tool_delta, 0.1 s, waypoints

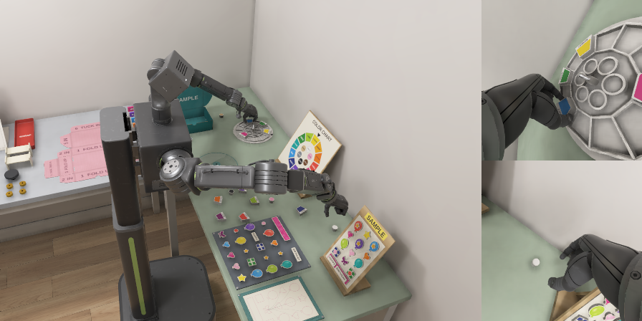R 402 1143 1099, 0 100 0, 97 0 26, 26, tips 13 12 104, 13 66 105, 5 36 63, -8 33 56, -18 33 50. L 106 1245 1839, -5 96 28, -96 3 -28, 17, tips 12 -18 104, 12 -59 105, 6 -38 53, -9 -36 47, -18 -35 43. Base. Camera 1265, 3 64 77, 100 -5 0

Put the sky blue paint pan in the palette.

R500500500500500499501t500500500i500500500m501500500r500500500l500500500 L498500495500500500485t501488497i501511497m500500500r501501500l500500500 B500500500
